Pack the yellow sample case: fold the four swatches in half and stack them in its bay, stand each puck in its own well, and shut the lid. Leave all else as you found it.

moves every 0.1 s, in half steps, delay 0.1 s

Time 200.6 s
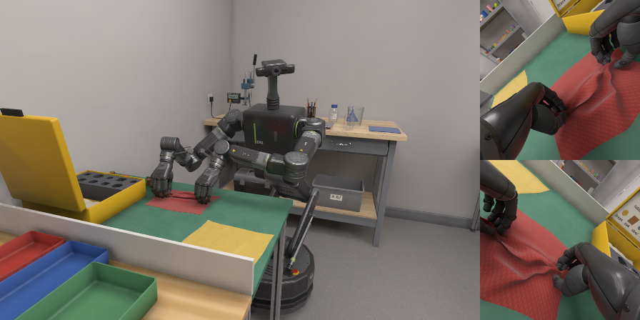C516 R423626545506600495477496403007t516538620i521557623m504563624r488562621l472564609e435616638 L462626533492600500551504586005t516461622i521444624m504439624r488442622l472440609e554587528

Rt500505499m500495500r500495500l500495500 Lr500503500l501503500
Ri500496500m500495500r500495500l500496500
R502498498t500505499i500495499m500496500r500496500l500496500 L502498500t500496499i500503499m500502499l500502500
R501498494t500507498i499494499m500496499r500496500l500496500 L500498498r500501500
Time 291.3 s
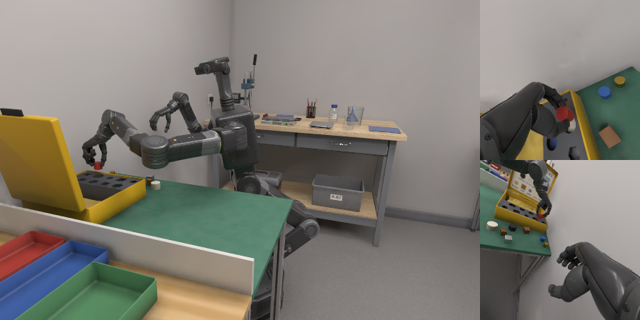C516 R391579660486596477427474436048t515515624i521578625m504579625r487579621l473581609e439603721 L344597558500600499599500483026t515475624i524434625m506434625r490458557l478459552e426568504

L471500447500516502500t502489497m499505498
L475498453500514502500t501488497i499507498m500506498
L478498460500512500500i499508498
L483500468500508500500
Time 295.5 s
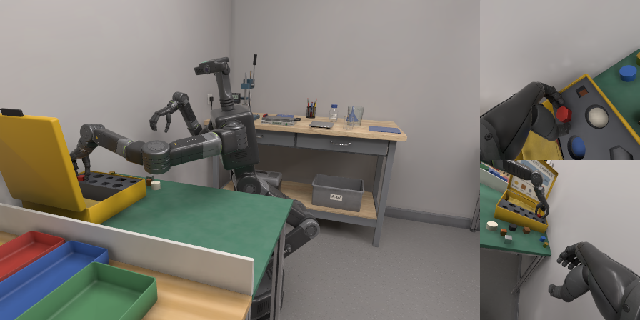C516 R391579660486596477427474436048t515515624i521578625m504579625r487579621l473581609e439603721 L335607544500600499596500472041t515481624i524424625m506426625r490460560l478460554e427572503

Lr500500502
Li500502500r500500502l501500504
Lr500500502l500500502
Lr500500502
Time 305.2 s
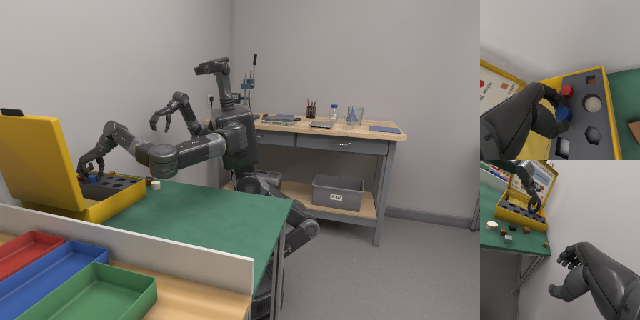C516 R391579660486596477427474436048t515515624i521578625m504579625r487579621l473581609e439603721 L350606539496600502598503520027t515476624i524433626m506434625r490457556l478458551e436573492

Lt500501500i500499500m500499500
Lt500501500i500499500m500499500
Lt500502500i500498500m500498500
Lt500503500i500498500m500498500
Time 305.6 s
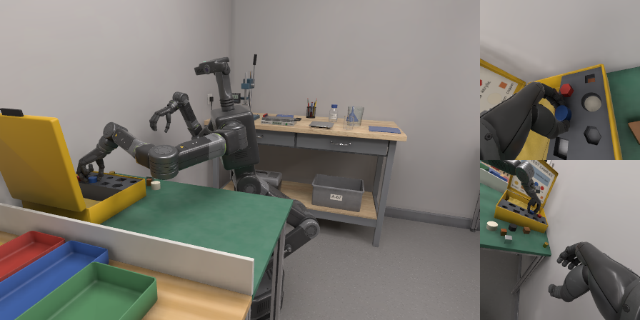C516 R391579660486596477427474436048t515515624i521578625m504579625r487579621l473581609e439603721 L350607539496600503598504520030t515476624i524432626m506432626r490457556l478458551e436573492

Lt500507500i499493500m500493500r500501501l500501501
Lt500509500r500501502l500500503
Lt500509500r500502506l500501504
Lt500507500r500501504l501502506
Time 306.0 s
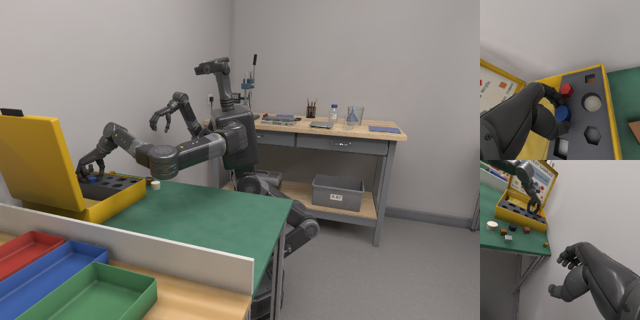C516 R391579660486596477427474436048t515515624i521578625m504579625r487579621l473581609e439603721 L350607539496600503598503520042t515482624i523425626m506425626r490458558l478458554e436573492

Lt500505500r500501507
Lr500501505l500501502
Li501500500r500501503l500500502
Lt500502501r500500502
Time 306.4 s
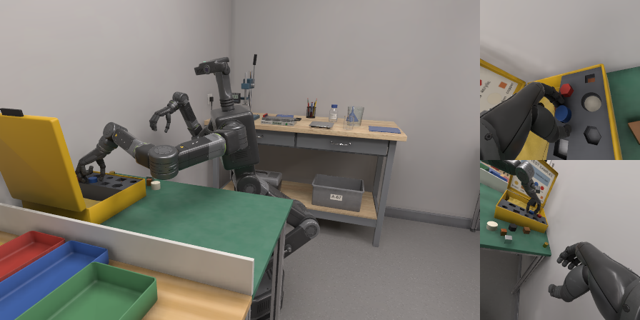C516 R391579660486596477427474436048t515515624i521578625m504579625r487579621l473581609e439603721 L350607539496600503598503520046t515485624i523424626m506425626r490460565l478460558e436573492

hold
Lt500501501l501501501
L502496500
L502484500t500501500
L502472502e498482500
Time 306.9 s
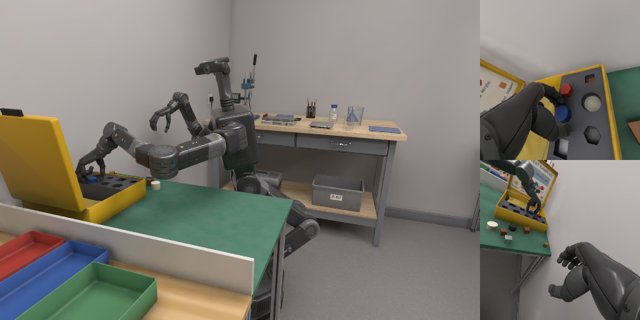C516 R390579660486596477427474436048t515515624i521578625m504579625r487579621l473581609e439603721 L350606539496600502598503520046t515486625i524424626m506425626r491459566l479461560e436573493

L501462506t500497500
L501468510502498502500t500496500
L500478516502494502500
L499490526502492502500i500501500
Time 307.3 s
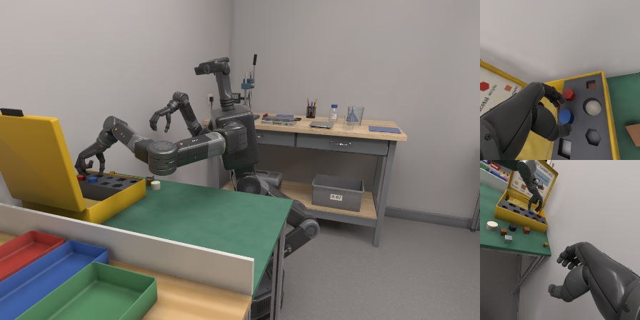C516 R391579660486596477427474436048t515515624i521578625m504579625r487579621l473581609e439603721 L349600542495600503597504523043t515482625i524424626m506425626r491459566l479461560e435570494

L498492536504490502500
L498494542504486502500t500499500m500501500
L497492552506482503500
L496494558506478503500t500499500
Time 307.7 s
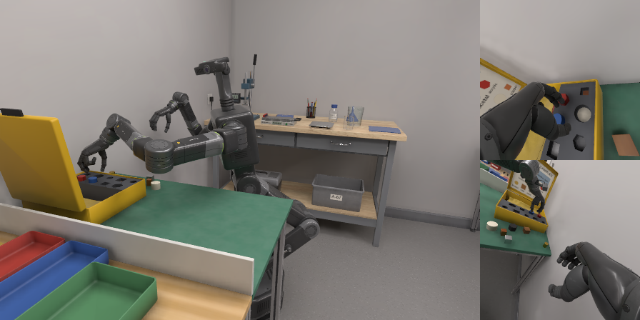C516 R391579660486596477427474436048t515515624i521578625m504579625r487579621l473581609e439603721 L348599552493600506594505533041t515482625i524425626m506425626r491459566l479461560e430570499

L495494564508478505500
L495496570508478505500t500499500i500501500e464494555
L495498572506478505500
L495496570506478505500
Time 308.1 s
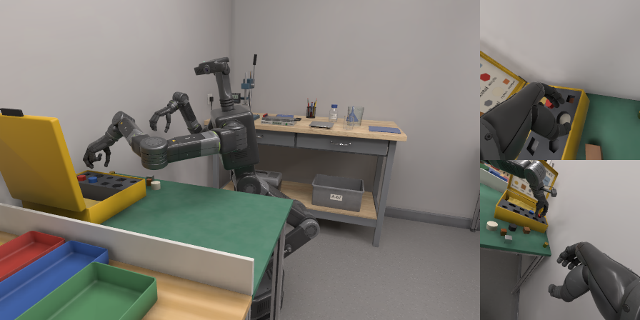C516 R391579660486596477427474436048t515515624i521578625m504579625r487579621l473581609e439603721 L347599564489599509589506546040t515481625i524426626m506426626r491459566l479461560e423569510

L495498566506482505500
L495502564506486503500
L495508566504486502500
L495514568504488502500
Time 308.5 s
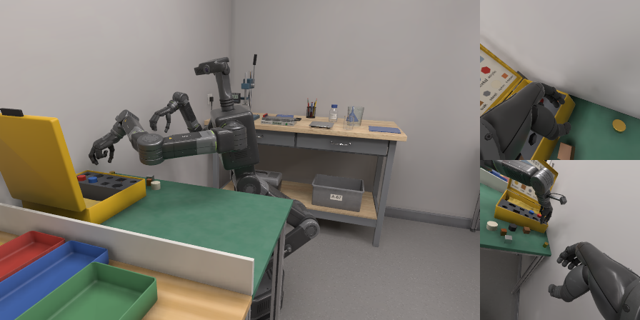C516 R391579660486596477427474436048t515515624i521578625m504579625r487579621l473581609e439603721 L345599578486598511582505556040t515481625i524426626m506426626r491459566l479461560e417570523

L495520570504488502500e483504567
L495526564504490502500
L496530560502490502500
L497534552502492502500
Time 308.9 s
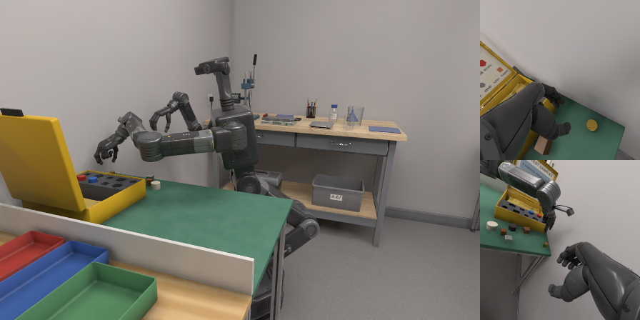C516 R391579660486596477427474436048t515515624i521578625m504579625r487579621l473581609e439603721 L344605592484598512578505563040t515481625i524426626m506426626r491459566l479461560e414572536

L497534544502494502500e495510548
L499534534502496502500e497498534
L499534526e497490526
L500534516e498490518
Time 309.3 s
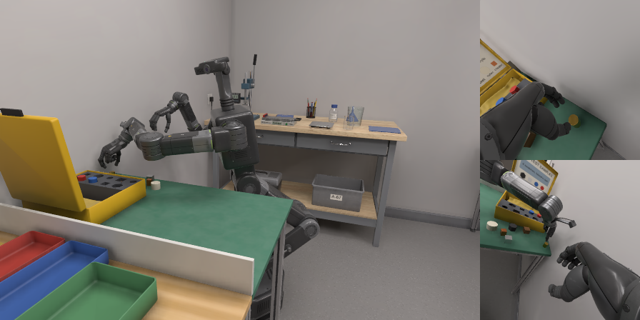C516 R391579660486596477427474436048t515515624i521578625m504579625r487579621l473581609e439603721 L343613600482598512575506565040t515481625i524426626m506426626r491459566l479461560e413572544

L501536510e499498512
L502536504e499510510
L502538504e501518508
L502526500
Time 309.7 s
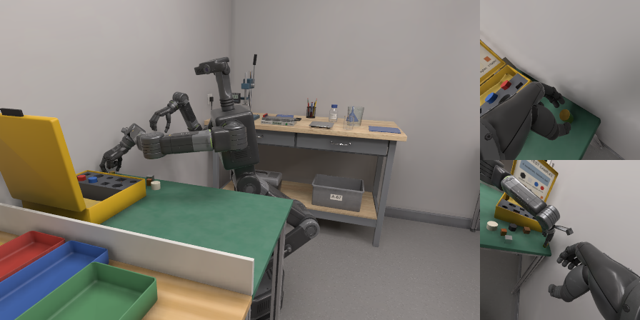C516 R390579660486596477427474436048t515515624i521578625m504579625r487579621l473581609e439603721 L342621602482598512576506565040t515481625i524426626m506426626r491459566l479461560e413573545

L502512498
hold
hold
Lt500496500i500504500m500504500
Lt500494500i500506500m500506500
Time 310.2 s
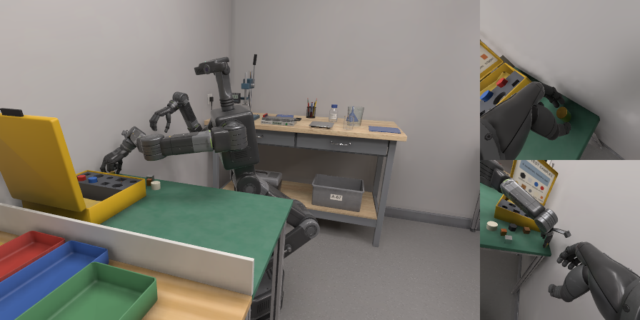C516 R391579660486596477427474436048t515515624i521578625m504579625r487579621l473581609e439603721 L342622602482598512576506565039t515480625i524427626m506426626r491459566l479461560e413574545

Li500507500m500506500
Lt500494500i500507500m500506500
Lt500495500i500507500m500506500
Lt500494500i500507500m500506500
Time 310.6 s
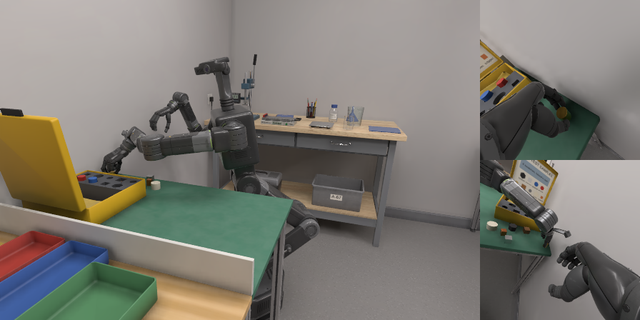C516 R391579660486596477427474436048t515515624i521578625m504579625r487579621l473581609e439603721 L342622602482598512576506565024t515474625i524436626m506434626r491459566l479461560e413574545

Lt500500499i500507499m500506499
Li499502499m500506499
L502498500t500492498i499505499m500503499l500500499
Lt501484496i499505498m500503498r500500497l500500498
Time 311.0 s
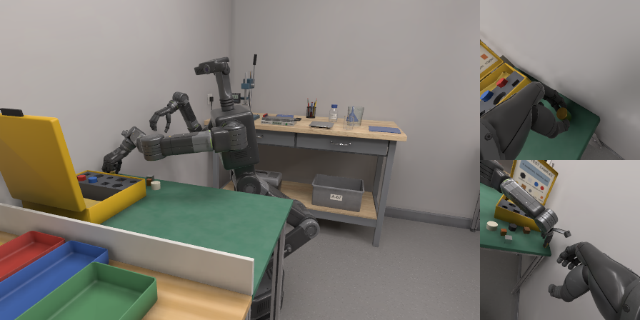C516 R390579660486596477427474436048t515515624i521578625m504579625r487579621l473581609e439603721 L342622602482598512576506565021t515475624i524439626m506439626r491459566l479461560e413574546

Lt502479495i499508498m500504498l501500497
Lt502481495m499506497
Lt502483496i498509497r499500497l501500497
Lt502484496i498510497
Lm500507497r500500497l500500497
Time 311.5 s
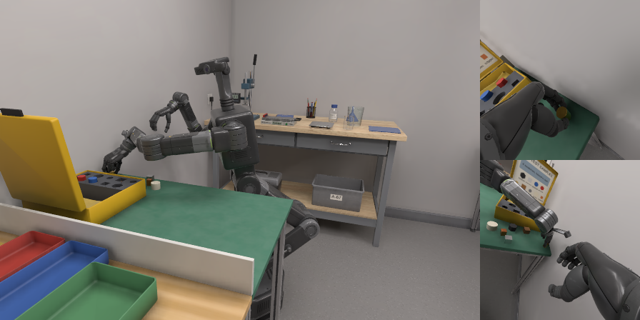C516 R391579660486596477427474436048t515515624i521578625m504579625r487579621l473581609e439603721 L342622602482598512576506565019t515472625i524438626m506438625r490460561l479461555e413574546

hold
L502490498r500499497l500500498
L502476498
L504464496
L505458494r500499498l500499499
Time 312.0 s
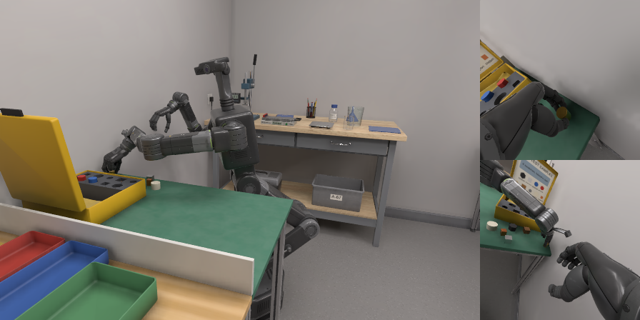C516 R390579660486596477427474436048t515515624i521578625m504579625r487579621l473581609e439603721 L342620602482598512576506565019t515472625i524438626m506438625r490459559l479461553e413573545

L507458493500502500500
L509462493
L511464489500504500500r499499498l500499499
L512466483
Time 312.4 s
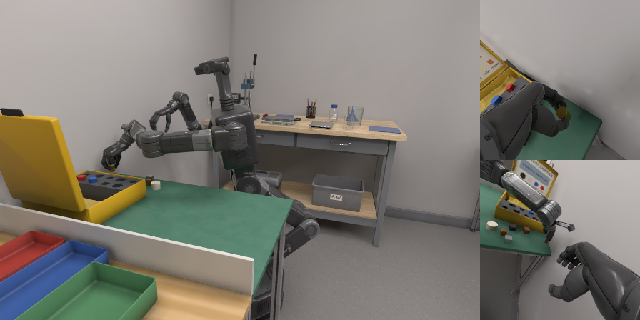C516 R391579660486596477427474436048t515515624i521578625m504579625r487579621l473581609e439603721 L344612601483598512576506564019t515472625i524438626m506438625r490458557l479460552e413570543

L516468478500504500500
L523468474500506500500l500499499e504482462
L528468467500508500500e507482452
L530466461500508500500e510484447
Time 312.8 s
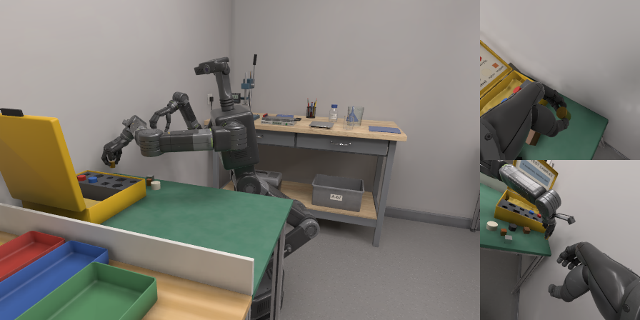C516 R390579660486596477427474436048t515515624i521578625m504579625r487579621l473581609e439603721 L347606597483598513579506562019t515472625i524438626m506438625r490458556l478459551e414566535

L535468455500510500500e514488441
L537472452500510498500e516490437
L540474448500510498500e521492434
L544476446500512500500e525494430
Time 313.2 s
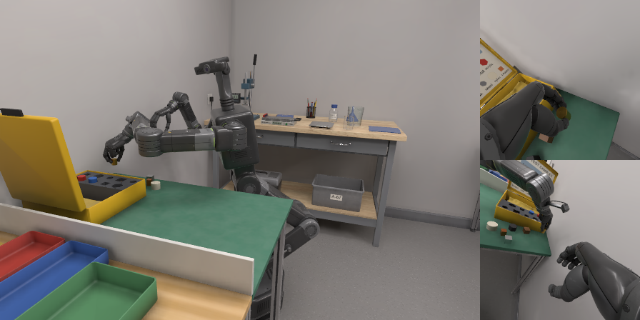C516 R391579660486596477427474436048t515515624i521578625m504579625r487579621l473581609e439603721 L354601587484598514583506556019t515472625i524438626m506438625r490457556l478459550e417564522

L544478444500512500500e529494431
L544482444500512500500e533498431
L542488446500512498500e535500435
L542492448500512500500e536502439
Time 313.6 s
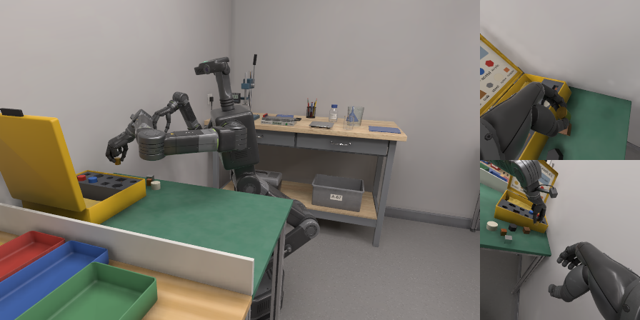C516 R391579660486596477427474436048t515515624i521578625m504579625r487579621l473581609e439603721 L362597576485598515587506549019t515472625i524438626m506438625r490457556l478459550e424564507

L542494448500510500500e541504438
L541496450500512500500e542504442
L542498448500512498500e546504444
L542500446500512498500e552504443
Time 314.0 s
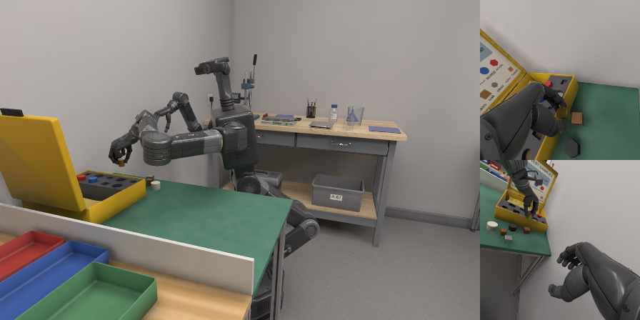C516 R391579660486596477427474436048t515515624i521578625m504579625r487579621l473581609e439603721 L371597566486598516591506541019t515472625i524438626m506438625r490457556l478459550e433565495

L542496446500512500500e558502440
L542498448500512500500t503484496i498511497m500506498r500499500
L539498450500512500500
L537498452500510500500
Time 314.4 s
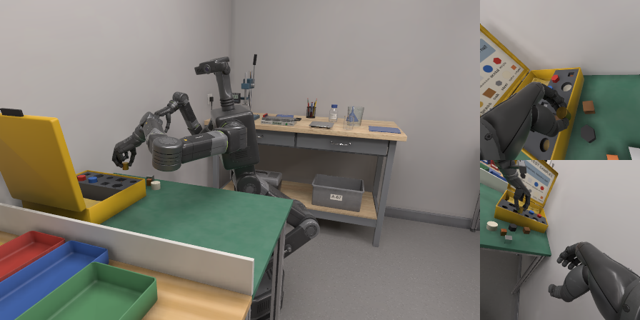C516 R391579660486596477427474436048t515515624i521578625m504579625r487579621l473581609e439603721 L379597555488598517594506534019t515472625i525438626m506438625r490457556l478458550e445565484

L535498455500510500500
L532500461500510498500
L528500467500508498500
L523500470502506500500
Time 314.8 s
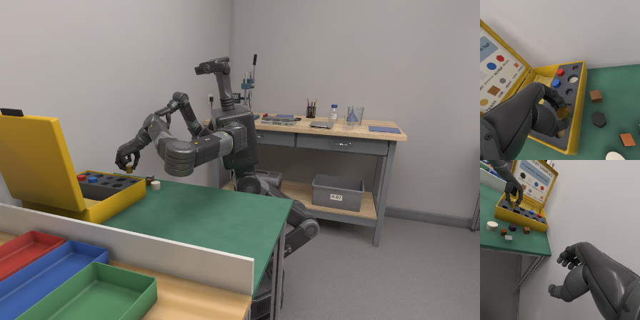C516 R391579660486596477427474436048t515515624i521578625m504579625r487579621l473581609e439603721 L386597546490598518596505526019t515472625i525438626m506438625r490457556l478458550e456566477

L519502476500504500500
L516504480500504500500
L514512485
L511522487500502500500
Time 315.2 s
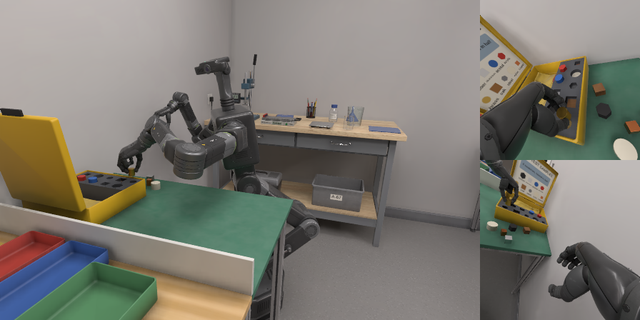C516 R391579660486596477427474436048t515515624i521578625m504579625r487579621l473581609e439603721 L389598542490598519597505524019t515472625i525438626m506438625r490457556l478458550e463567474

L509524493
hold
hold
hold
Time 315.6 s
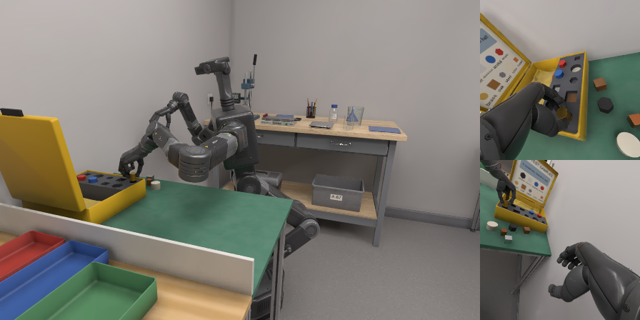C516 R391579660486596477427474436048t515515624i521578625m504579625r487579621l473581609e439603721 L390602541491598519597505523019t515472625i525438626m506438625r490457556l478458550e465568473

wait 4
L502498502
L502502500
L502504500
L502506500
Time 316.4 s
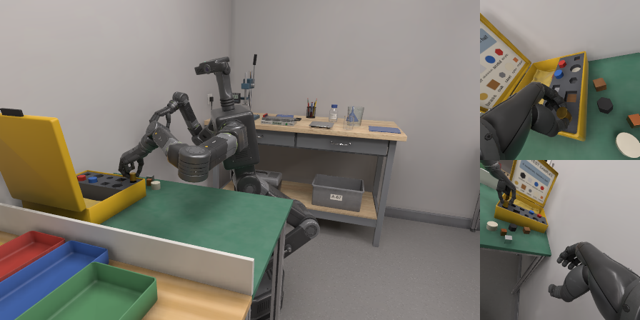C516 R391579660486596477427474436048t515515624i521578625m504579625r487579621l473581609e439603721 L390603541491598519597505523019t515472625i525438626m506438625r490457556l478458550e464568473

L502508500
L502510500
hold
L502500500
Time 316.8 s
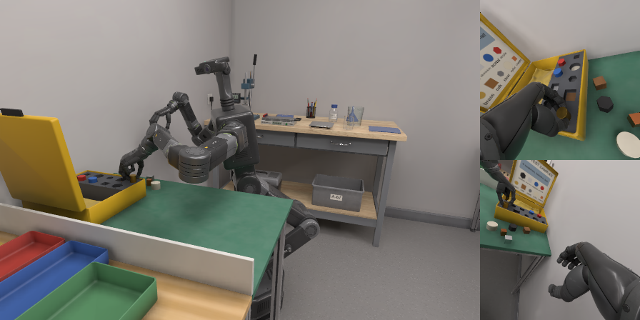C516 R391579660486596477427474436048t515515624i521578625m504579625r487579621l473581609e439603721 L390605541491598519597505523019t515472625i525438626m506438625r490457556l478458550e465569473

hold
hold
L502506500
L502514500t503487497i498508497m500504499
L502512500t501496499i499503499m500501499
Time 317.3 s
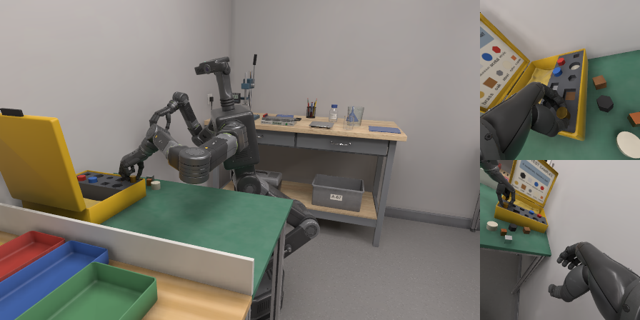C516 R391579660486596477427474436048t515515624i521578625m504579625r487579621l473581609e439603721 L390607541490598519597505523019t515472625i525439626m506438625r490457556l478458550e465570473

Lt500501500i500499500m500499500e502494496
Li500499500m500499500
Lt500503500i500499500m500498500
Lt500503500i500498500m500497500
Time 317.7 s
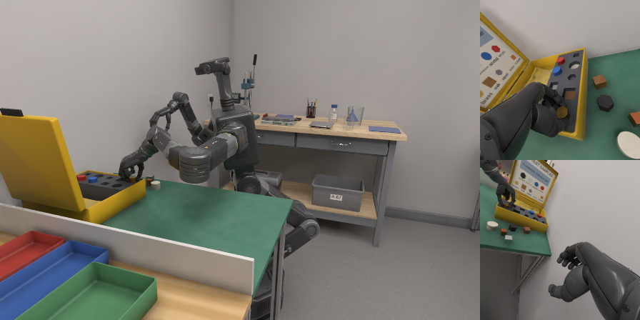C516 R391579660486596477427474436048t515515624i521578625m504579625r487579621l473581609e439603721 L390607541490598519597505523021t515473625i525436627m506437625r490457556l478458550e465569473

Lt500507500i500494499m500494500r500501501l500501501
Lt500508500i499492499m500492500r500501502l501503503
Li499495499m500493500r500502506l500501504
Lt499506500m500497500r500501504l501501503
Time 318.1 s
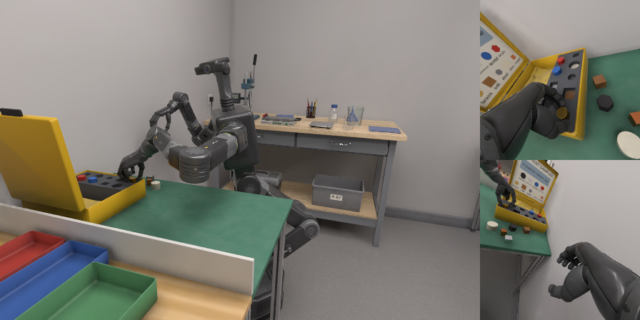C516 R391579660486596477427474436048t515515624i521578625m504579625r487579621l473581609e439603721 L390607541490598519597505523033t516477624i524429626m506429625r490458558l478461553e465569473

Lt499505500i500501500m500501500r500501506l501500506
Lr500501505
Lt500500501m500501500r500501505
Lt500492499i499503499m500502499r500500501l500500501
